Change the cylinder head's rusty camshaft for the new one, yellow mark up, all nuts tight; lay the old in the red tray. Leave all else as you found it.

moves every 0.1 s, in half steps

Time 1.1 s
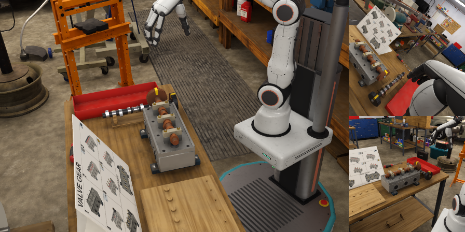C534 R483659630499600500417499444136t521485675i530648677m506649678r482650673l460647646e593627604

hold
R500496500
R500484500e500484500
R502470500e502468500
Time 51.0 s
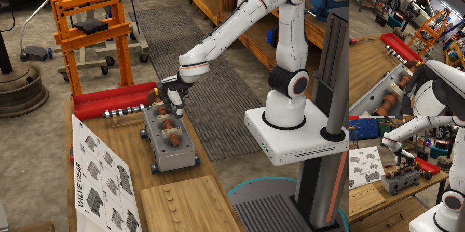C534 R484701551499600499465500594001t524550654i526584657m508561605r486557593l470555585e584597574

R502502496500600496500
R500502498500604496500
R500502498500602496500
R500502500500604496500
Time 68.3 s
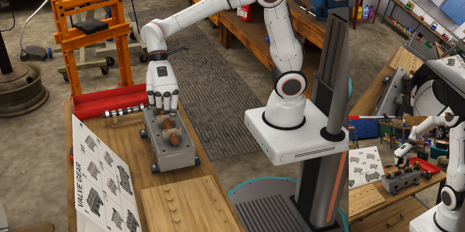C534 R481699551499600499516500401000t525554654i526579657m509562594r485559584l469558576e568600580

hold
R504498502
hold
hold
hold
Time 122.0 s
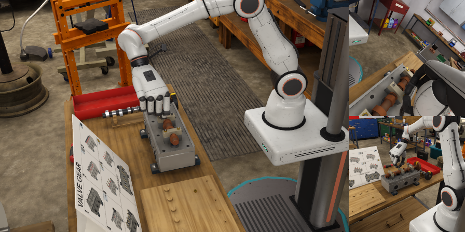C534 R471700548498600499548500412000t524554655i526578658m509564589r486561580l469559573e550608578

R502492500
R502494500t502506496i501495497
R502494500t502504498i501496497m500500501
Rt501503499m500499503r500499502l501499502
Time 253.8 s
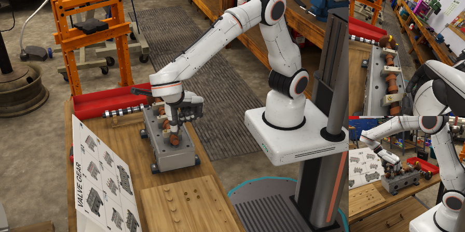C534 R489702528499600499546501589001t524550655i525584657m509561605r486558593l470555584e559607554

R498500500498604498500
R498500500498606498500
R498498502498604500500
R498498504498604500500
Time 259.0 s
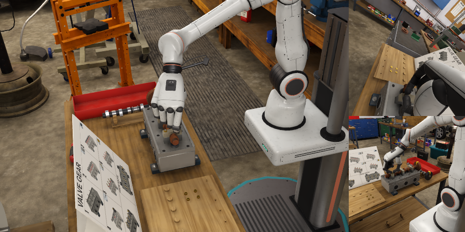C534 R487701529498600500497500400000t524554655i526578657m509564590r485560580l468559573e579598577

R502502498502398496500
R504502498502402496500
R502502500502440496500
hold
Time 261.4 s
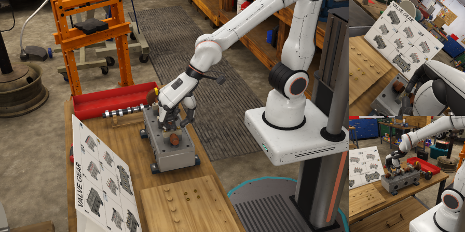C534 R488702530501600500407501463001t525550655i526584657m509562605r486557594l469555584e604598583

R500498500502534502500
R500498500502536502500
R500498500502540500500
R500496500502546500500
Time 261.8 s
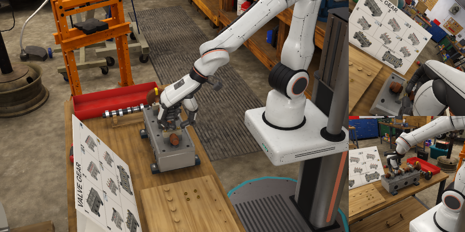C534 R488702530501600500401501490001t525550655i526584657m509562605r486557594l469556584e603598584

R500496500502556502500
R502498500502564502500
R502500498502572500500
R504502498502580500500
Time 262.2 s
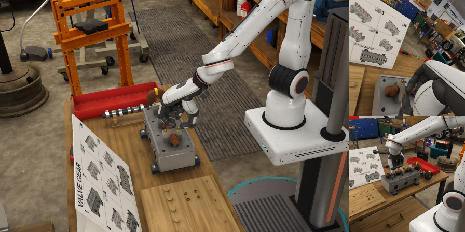C534 R489702530500600499407501537001t525550655i526584657m509562605r486557594l469556584e596597581

R504502498502586500500
R502502498502590498500
R502502496502594498500
R502502496502598498500
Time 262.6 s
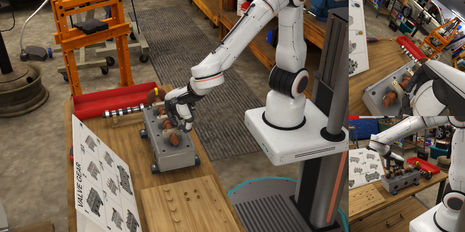C534 R489702529500600499452501588001t525550655i526584657m509562605r486557594l469556584e581598568

R500500498502602498500
R498500500500604498500
R498502498500604496500
R500502498500604496500
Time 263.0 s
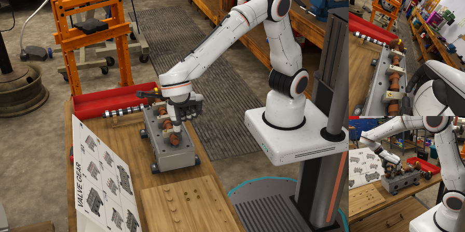C534 R490702528500600499527501596001t525550655i526584657m509562605r486557594l469556584e563605556

R498500500498604498500
R498500502498606500500
R498500502498604498500
R498498502498604498500
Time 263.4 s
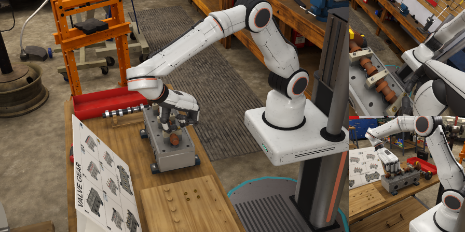C534 R489702528500600500588500547001t525550655i526584657m509562605r486557594l469556584e550612555

R498498504498602500500
R500498504496600502500
R500498504496574502500
R500496504496532500500
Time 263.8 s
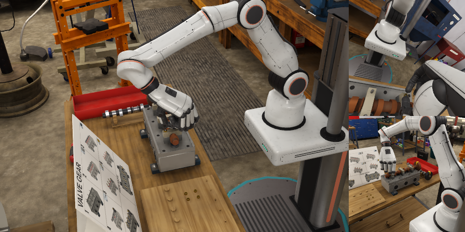C534 R488702528500600501598500480001t525550655i526584657m509562605r486557594l469556584e548611563

hold
hold
R502498502498500502500
R502498502498498502500t499505500i500495500
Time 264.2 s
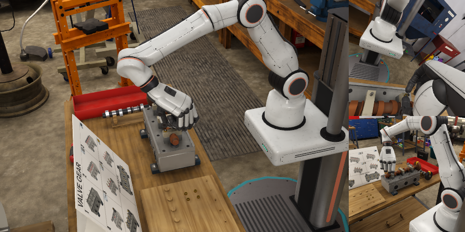C534 R488702528500600499597500477001t525550655i526584657m509562605r486557594l469556584e548610563

R502498502498494500500
R502498500500488500500t500505500i500495500
R502498500500480500500t500499500i500495500
R504498500500468500500i500498500
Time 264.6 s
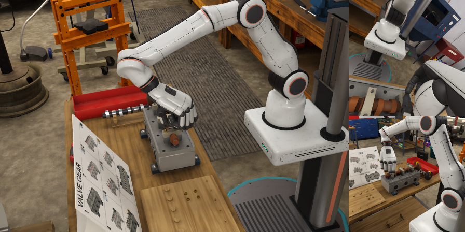C534 R488702528500600498599500487000t524554655i526580657m509562605r486557594l469556584e548611562

R504498502500454500500t501503498i501496498m500500499r500500499l501500499
R504498502502428502500m500500496r500500496l501500497
R504498502502406502500t501505498i501496498m500500496
R504500502502396500500m500500496r500500496l500501497
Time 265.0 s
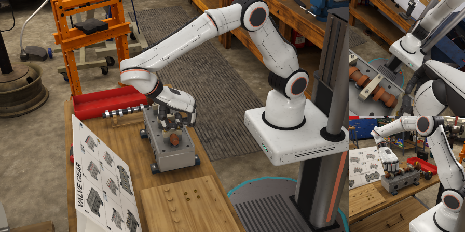C534 R489702528499600497593502538000t525554655i526578656m509562602r486557591l470556582e550611557

R502500504504392500500t500505498m500500496r500501497l500501497
R502500504504392500500i500496498m500500496r500501497
R502500502504394500500t501506497i501495497m500500496r500501497l501501497
R502500502502394502500
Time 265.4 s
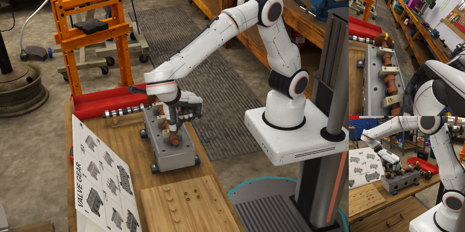C534 R489702528501600498536501593000t524554655i526579656m509562597r486558587l470557579e561606555

R502500504502392502500t501507497i501493497m500501497r500501497l500501498
R502500504502392502500
R500500504500394500500t501508497i501492497m500501497r499501497l500500498
R500500504500400500500
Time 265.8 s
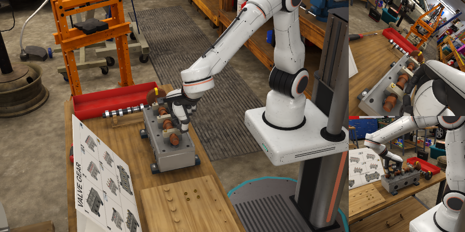C534 R489702529502600500457501590000t524554655i526579656m509563594r486559584l469558576e578599566

R500500502500402502500t502509496i502491496m500500497r500501497l501501498
R498500502500406502500
R498498502498412502500t502510495i502490495m500500498r500501497l500501498
R496498502498420502500
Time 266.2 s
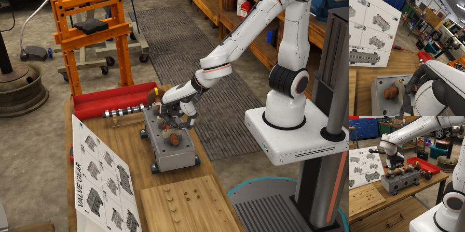C534 R489702530502600501408501539000t524554655i527579657m509563591r486560582l469559574e594597580

R496498500498428502500m500501498r499502498l500500498
R498498500498436502500
R498500500498446502500
R498500500498456502500
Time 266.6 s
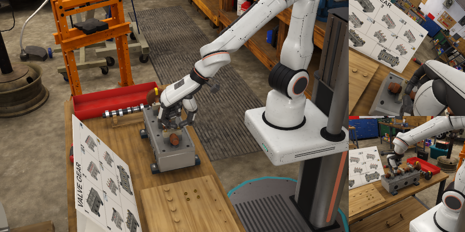C534 R488702530501600501400501491000t524554655i527579657m509564589r485561580l469559572e603597584

R500500500498460502500
R500500500498464502500
R500500500498466500500
R500500498500466500500
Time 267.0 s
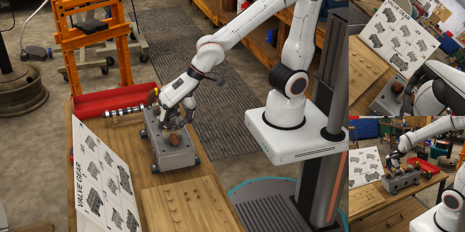C534 R488702530500600501407500463000t524554655i527579657m509564589r485561580l469559572e604598584

R500500498500466500500
R500500498498466500500
R500500498498464500500
R500500498500460500500
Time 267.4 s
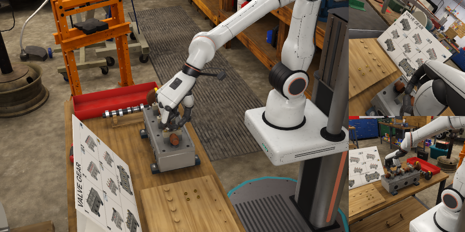C534 R488701530499600501421500439000t524554655i527579657m509564589r485561580l469559572e602597582

R500500498500458500500
R500500498498452498500t503511494r500500499l500501500
R500500498498446498500
R500500498498438500500
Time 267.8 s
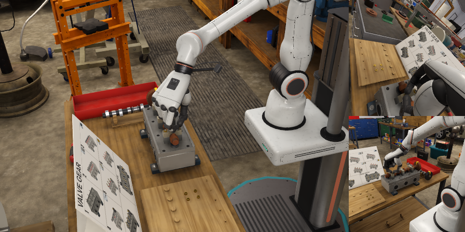C534 R487701529499600501448500415000t524554655i527578657m509564589r485561579l468560572e594597579

R502500498500430500500
R502500498500422498500
R502502498500412496500
R502502498502404496500
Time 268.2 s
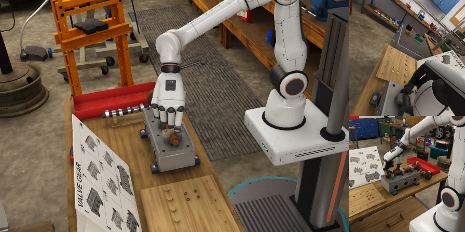C534 R487701529497600500495499400000t524554655i527578657m509564589r486561579l468560572e576598576

R504502498502396496500
R504502498502416496500
R504502500502458496500
Ri501492496
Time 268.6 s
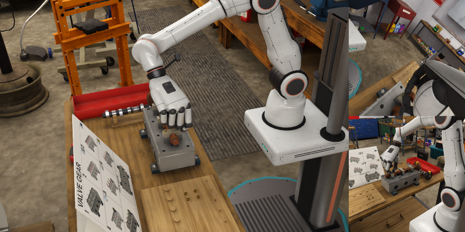C534 R487701528498600498558500419000t525554655i527578656m509564589r486561579l468560572e561603572

hold
R502502502502500498500
hold
hold
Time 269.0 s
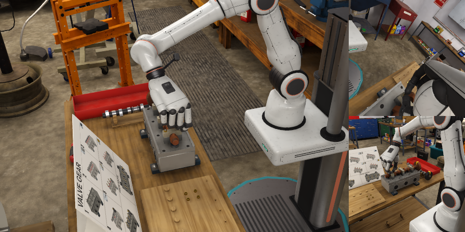C534 R487701528499600499559500419000t525554655i526578656m509564589r486561579l468560572e560604572

R502498500500500500500
hold
hold
hold
R502500502502510500500t501508496i501495498
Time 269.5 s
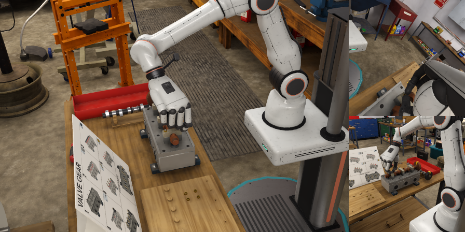C534 R487701528499600498558499419000t525554655i526578656m509564589r486561579l468560572e560604572

R502502504502524500500t500502499i500499499
R502502504502556500500t500499500i500501500
R502502506502584500500t500498500i500502500
R504500506500596502500t501497500i500503500
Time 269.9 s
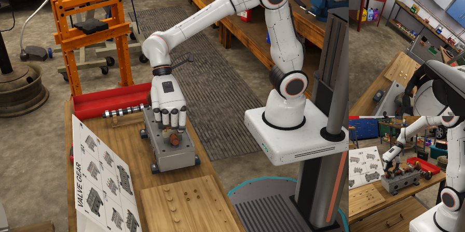C534 R487702528500600500515500401000t525552655i527579656m509564589r486561579l468560572e569600575

R504498506500596502500t501497500i500503500
R504496506500588504500t500496500i499503500
R504496504500580506500t499498500m500499504r500499502l500499502
R504496502500570506500i499502500m500498509r500500505l501497507
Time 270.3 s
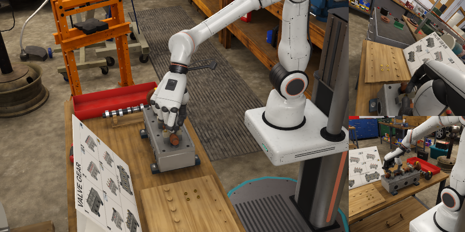C534 R487702529501600500452501412003t525549655i526583656m509563591r486561580l468559573e589597578

R502498502500558504500t500501500m500497511r500498505l501498505
R502498502500552504500t500501500m500499509r500497509l502498507
R502498502502546504500m500500507l501500504
R502498502502542502500m500500503r500501505l500501504
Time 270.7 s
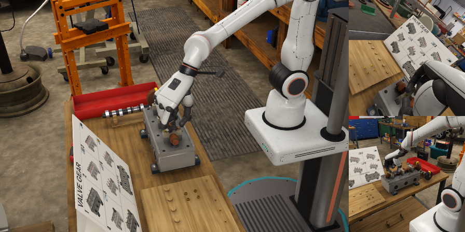C534 R488702529501600500423501437002t525549655i525584656m509561603r486558590l469557581e600597581

R502498502502538502500m500501503r500500503l500500502
R502498502502534502500r500500503l500500502
R502498502500534502500r500499502l501499501
R500498502502534502500r500499502l501499501
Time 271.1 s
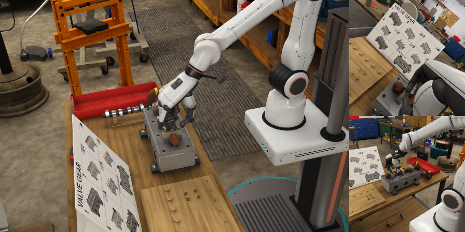C534 R488702530501600500408501460002t525549655i525584656m509562605r486558593l469557583e604598583

R500498502502534502500l501499501
R500498502502534502500
R502498502502538502500
R500496502502542500500
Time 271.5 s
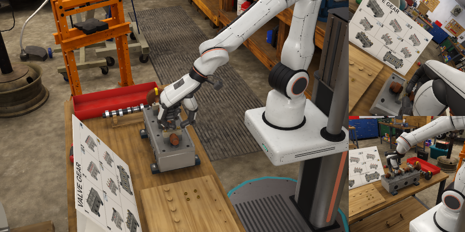C534 R488702530501600500401501487002t525549655i525584656m509562605r486557594l470556584e604598584

R500496500502546500500
R500498500502558502500
R502500500502568502500
R502500500502576500500
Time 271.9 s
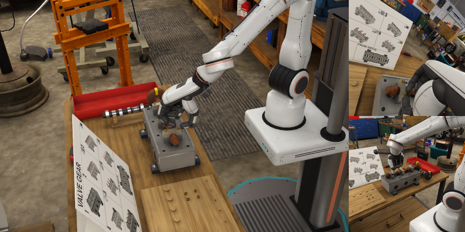C534 R489701530500600499403500526002t525549655i525584656m509562605r486557594l470556584e599597583

R504502500504582498500
R504502498504586498500
R502500496502590498500
R502500498502596498500
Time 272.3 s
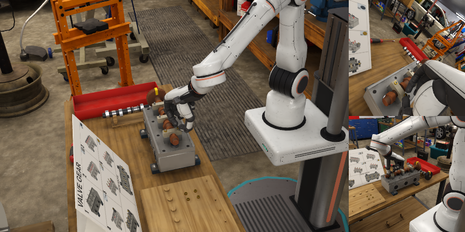C534 R489701529500600498446501584002t525549655i525584656m509562605r486557594l470556584e584598571

R502502498502600498500
R500502498502602498500
R498502498502604496500
R498500500500606496500
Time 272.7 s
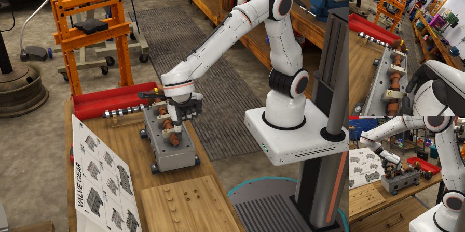C534 R489702528500600499522501598002t525549655i525584656m509562605r486557594l470556584e566604557

R498500500500602498500
R500500500500604498500
R500500500498604498500
R498500502498604498500
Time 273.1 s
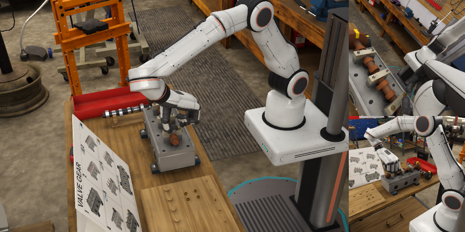C534 R489702528499600500585501553002t525549655i525584656m509562605r486557594l470556584e552611554

R498498504498604498500
R498498504496602500500
R498498504496596502500
R500496504496566500500
